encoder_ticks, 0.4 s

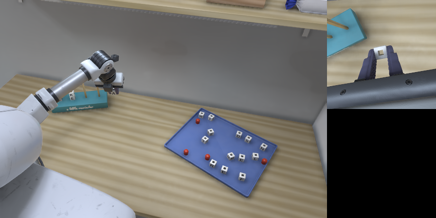R joints -66 93 78 90 103 85 -42, 838 223 151, 38 13 -91, 31 -95 0, 21. Torso joints 569. Base. Camera 91 -289 867, 69 26 -68, 36 -93 2
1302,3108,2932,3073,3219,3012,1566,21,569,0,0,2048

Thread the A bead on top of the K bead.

1264,3121,2925,2951,3209,3005,1653,0,569,0,0,2048
